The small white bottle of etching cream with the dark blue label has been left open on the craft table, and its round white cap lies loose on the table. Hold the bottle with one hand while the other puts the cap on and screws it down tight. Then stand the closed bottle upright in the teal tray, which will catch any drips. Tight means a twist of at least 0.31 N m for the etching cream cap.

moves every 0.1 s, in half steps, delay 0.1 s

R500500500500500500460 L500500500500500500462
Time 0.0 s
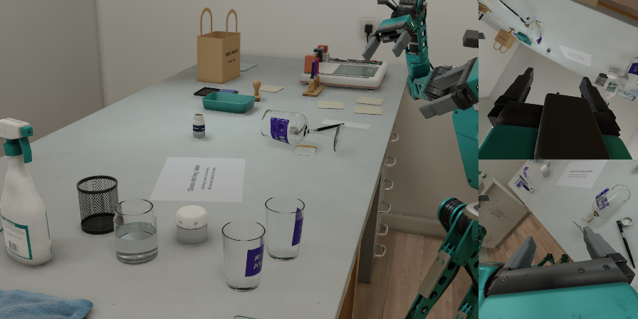C521 R601570642448558438440527575094e652604698 L600570527440552560451535420094e654603459

R491502504502504499460 L497506502501500502500
R476502511505512496460 L490514507503500508500
R453510520510526493467 L481530514506500515500
R430520533516538491500 L471546522511502522500
R414532542517548490500 L465560526513502528500
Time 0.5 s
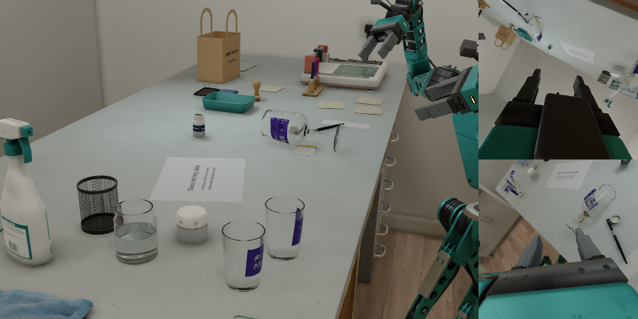C521 R594571645442564449453525584061e652601699 L597575529436545562448534422062e655608460

R403544548518554491500e496460505 L459566528515500534500
R403558551520556493500e490462503 L458570531516500535500
R406564548516554495500 L458570531516500535500
R412572546516552498500 L460572530515498534500
R418578544516550501500 L459572528515496534500
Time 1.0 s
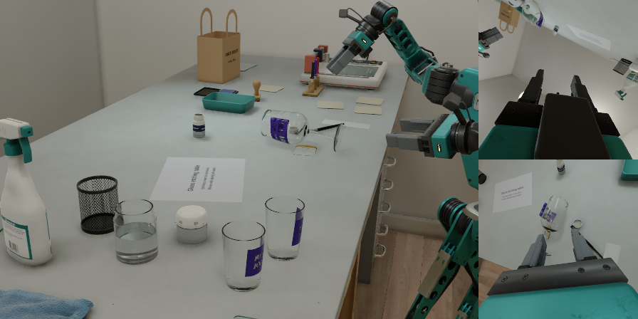C521 R568586658433574492501511599050e650590701 L585593537427513567438526426056e667636471

R426576538515546504500 L462566529515496534500
R437572532514538505500 L465560526513498530500
R454560525508528504500 L473548520511498524500
R470542517505520504500 L481532512508498517500
R486522508504512502500 L491516504503498508500
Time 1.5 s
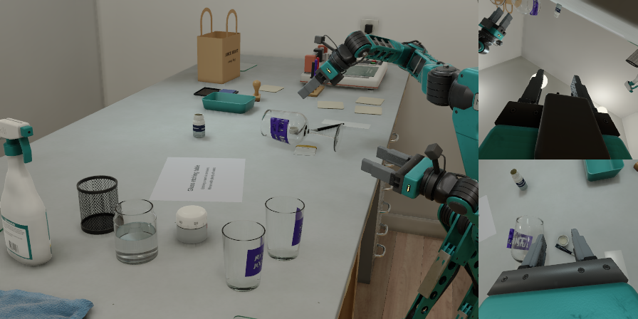C521 R550605667434571525536501593050e640581701 L576610544425484565433518427056e679652485

R494508502
hold
L500500500500500500500
Re501506502
hold
hold
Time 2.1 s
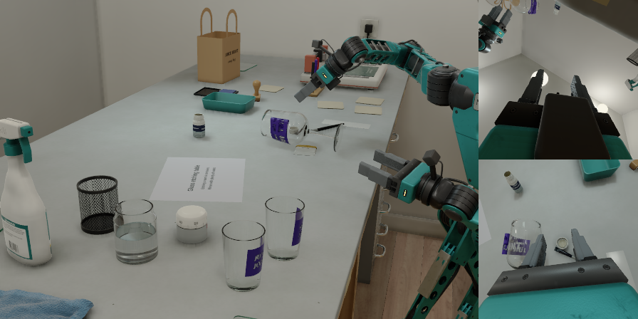C521 R549606667435571527538500592050e639582701 L575611544425483564434517427056e679652486

hold
R500502500
R498510501
R497520502
R492538503
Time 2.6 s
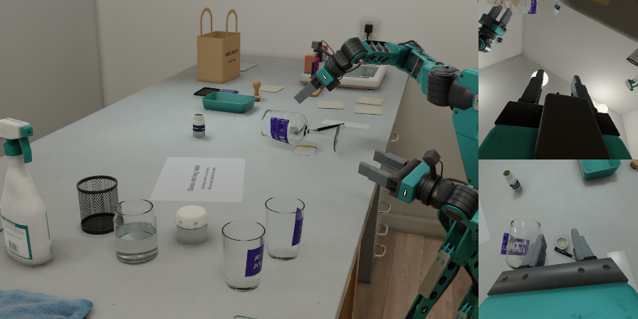C521 R549608667435571527538500592050e639582701 L575611544425483564434517427056e679652486

R491552504500498500500
R488562504
R486566505
R488560504
R491550504e494506502
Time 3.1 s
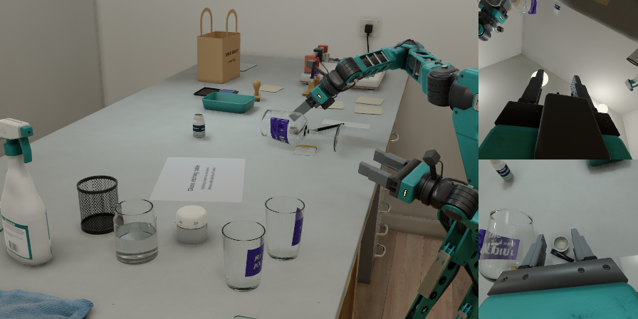C521 R546624669435571527537500593050e639580700 L575611544425483564434517427056e679652486

R495540504
R497530502
R498520501
R498510501
R500504500
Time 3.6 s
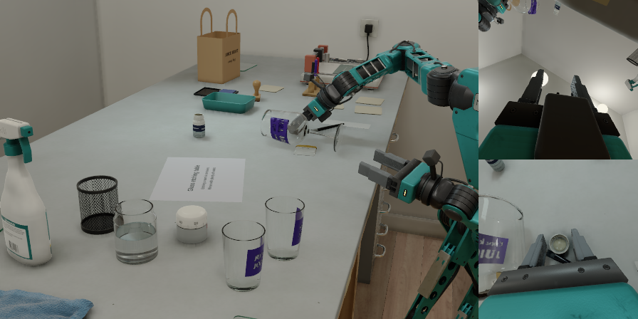C521 R545632669434571526537500593050e637581700 L575611544425483564434517427056e679652486

R499502498
hold
R500500500
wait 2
R500500500500500500485
hold
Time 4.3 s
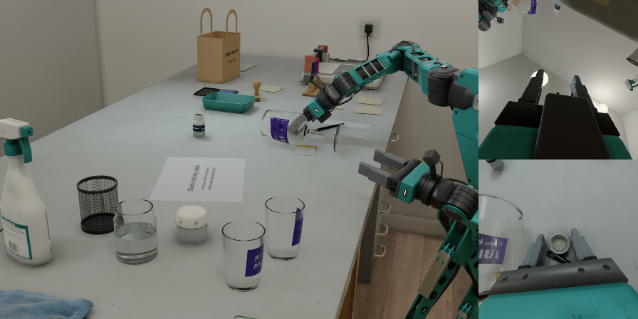C521 R545633669434571526537500593050e637581700 L575611544425483564434517427056e679652486

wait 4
R500500500500500500497
hold
hold
R500496500 L500496500
R500482500e500484500 L500482500e501484502
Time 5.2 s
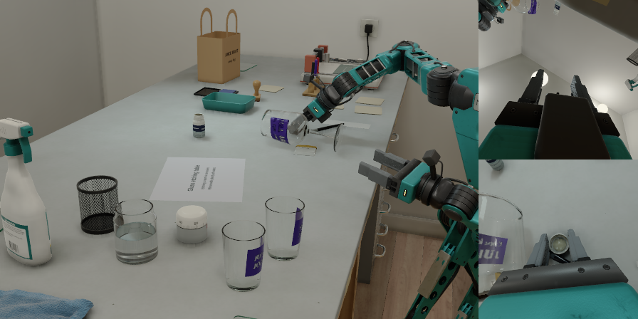C521 R545632669435571526537500593038e637581700 L575610544425483564434517427056e679652486

R500466500e500466500 L500466500e501466502
R500454500e503456500 L501454502e500458500
R500448500e503458500 L500450500e494458499
R500454500e503460500 L500454500e497460500
R500460500e500462500 L500460500e500460500
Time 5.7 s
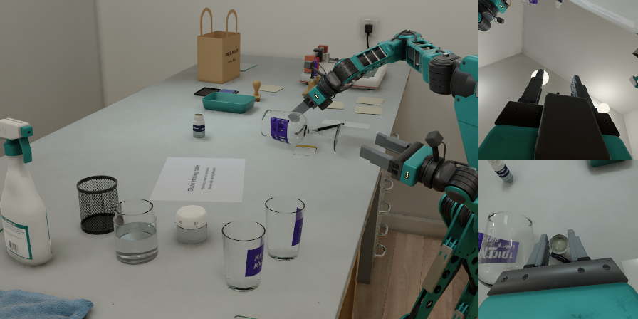C521 R545621669434571526537500593038e637573700 L575599545425483564434517427056e678644486

R500466500e500460500 L500464500e503460500
R500478500e497462500 L500476500e507464500
R500492500
hold
hold
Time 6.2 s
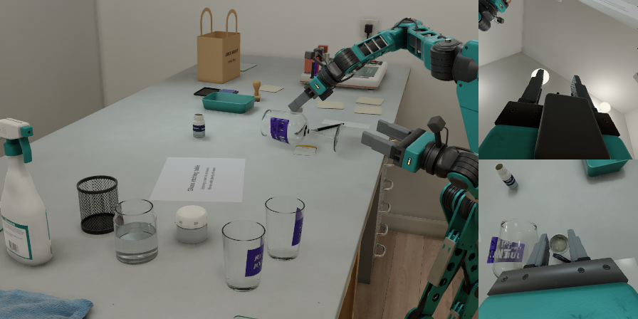C521 R545615669435571527537500593038e637564700 L575593545425483564434517427056e679635486

hold
hold
R499492486494496499500
R500484467488492497500
R502472443479486496500
R502462419471480494500
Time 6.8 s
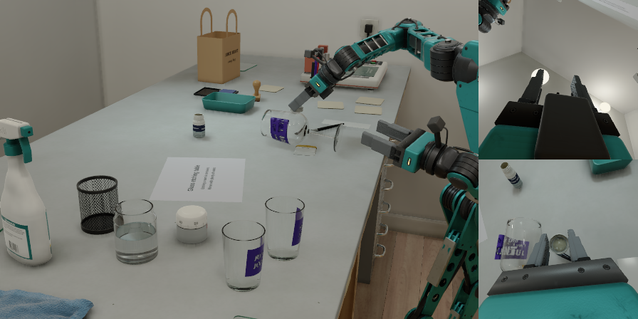C521 R545614666435573521535504594038e637564700 L575593545425483564434517427056e679635486

R501456399464476492500
R503454388459474488500
R505458381456474488500 L498500501
R506462378456472488500e451516492 L497498502
R507466380456470488500e449516488 L490498507
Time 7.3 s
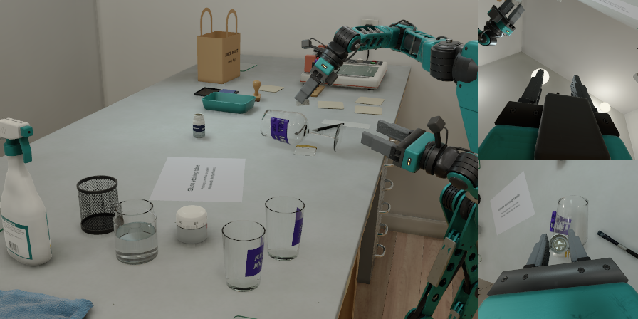C521 R546602638441578481515534593038e631566700 L575593545425483564434517427056e679635486

R507466377455470486500 L484496512
R509468376455472486500 L480494517
R509470378456472485500 L477494520
R510476380455470484500 L476494521
R511478379455468484500 L474494522
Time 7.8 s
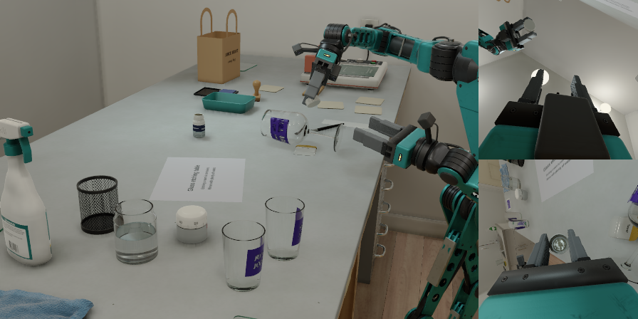C521 R548593604463567436499569573038e615568695 L571592548425483564434517427056e673635489

R511482379455468484500 L474494522
R511488382457470482500 L474494522
R510494390461472484500 L476494521500498503500
R509498406465474486500 L480494517
R507500432473482490500 L486494511500500500500
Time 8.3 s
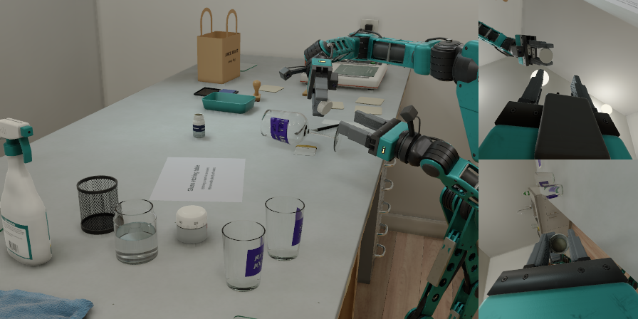C521 R552588571495538408496592538038e595571683 L564590554425482564434517427056e665635495

R504502459484490495500e473516470 L490498507
R503500480493494498500e488506487 L496498505
R501502494497498500500e496502495
R500502500e499500498
Re500498500
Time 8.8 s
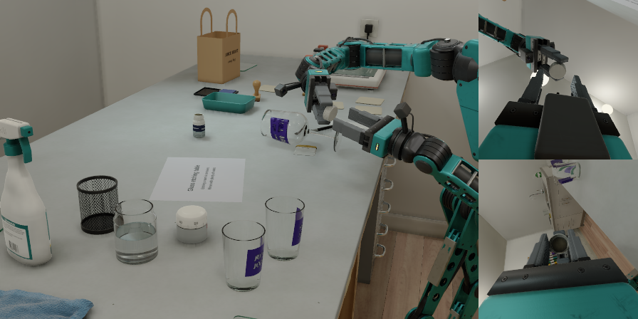C521 R553588560506524403498597524038e588576676 L561589556425482564434517427056e663634497

hold
hold
hold
L495500504
L490498507
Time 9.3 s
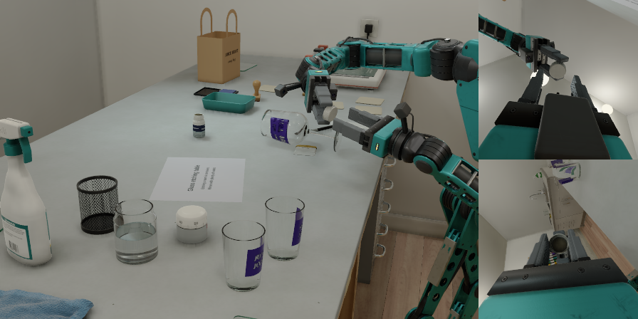C521 R553588560506524403498597524038e588575676 L561589556425482564434517427056e663634497

L484496515
L480496520
L482496519
L484496515
L487496510
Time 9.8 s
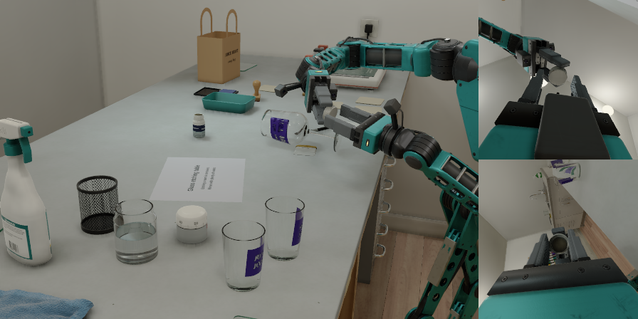C521 R553588560506524403498597524038e588575677 L557588561425482564434517427056e658633500

L492498506
hold
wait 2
L500500500500500500477
hold
hold
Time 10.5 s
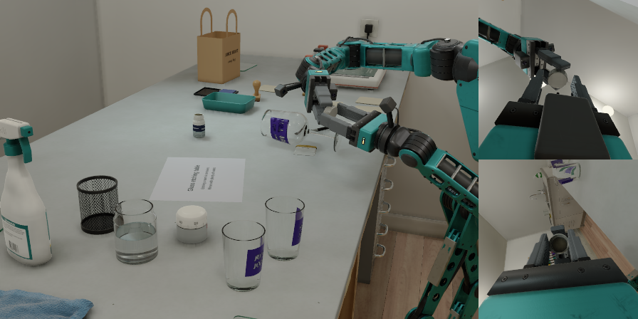C521 R553588560506524403498597524038e588575677 L555588562425482564434517427056e656633502

hold
hold
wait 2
L499500498500500500495
hold
hold
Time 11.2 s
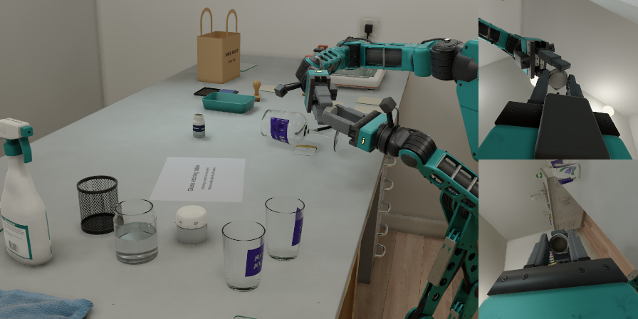C521 R553588560506524403498597524038e588575676 L555588562425482564434517427037e656633502

hold
hold
R501500502500500500526
hold
hold
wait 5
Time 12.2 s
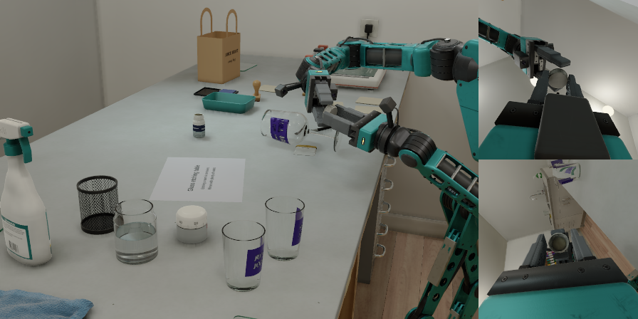C521 R553588561506524403498597524053e588575677 L555588562425482564434517427037e656633502

hold
hold
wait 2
R499496508 L505500496
R497494522 L511502492
R484488535500506503500 L519504486
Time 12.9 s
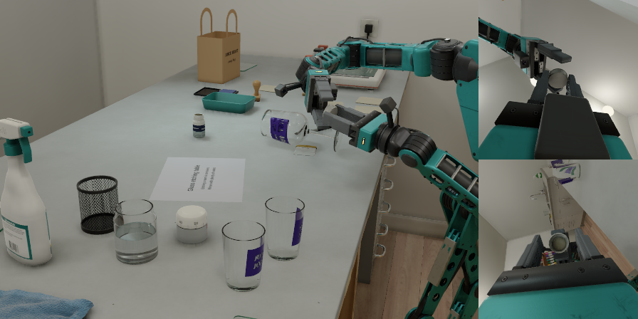C521 R553588561506524403498597524064e588575677 L556588562425482564434517427037e657633501

R458482541496516508500 L524504479
R430476537491528514500 L522502479503500490500
R401474525487540520500 L516496481506500478500
R383474521485550524500 L506486485513502460500
R374474522488558527500 L498480487520500440500
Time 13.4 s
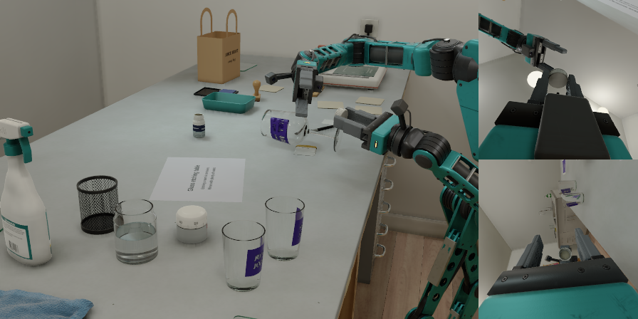C521 R538583570484518403492598519064e592574681 L561588557424487563436524427037e661635500

R372478536490562527500 L495476486524496425500
R374482549495562526500 L495476486526492418500
R381490562500564523500 L495480486528486417500
R388494577506566521500 L495486486525478416500
R396504591513570518500 L496490485523472418500
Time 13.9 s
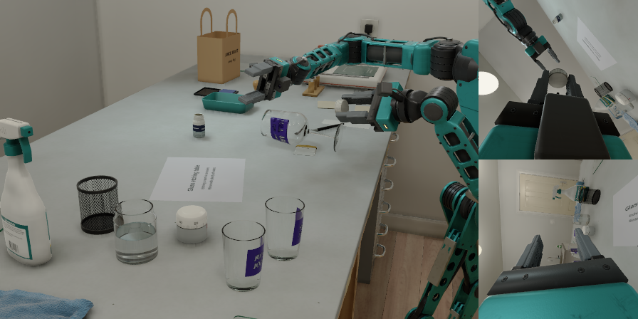C521 R504577581432501427479596521064e589571678 L560582553425525561474573437037e645626506

R406514601518572514500 L498492484522466419500e431424492
R421522607523572508500 L498496484518460421500e441412462
R434528615530572503500 L500496483516454425500e453400450
R449536618536572495500 L501498482513448428500e464396452
R463548620539572486500 L501500482510444430500e471394462
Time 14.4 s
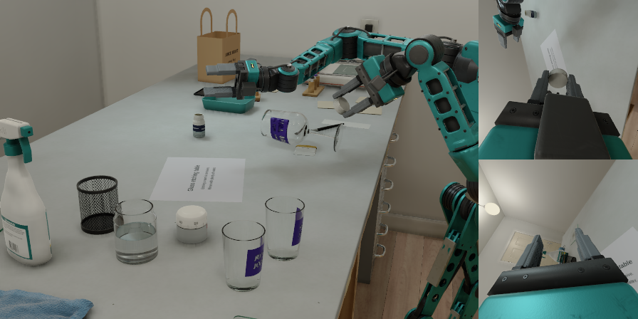C521 R479581609401499484492586549064e583566671 L559580548441567546552575458037e628604501

R479556616544570475500 L500502480506438435500e477394472
R496562608548566467500 L500502480500434440500e482396486
R508566594549560456500 L500506480495430444500e488398497
R513570578548552447500 L501510482492428449500
R517568560542542443500 L503512480488430454500
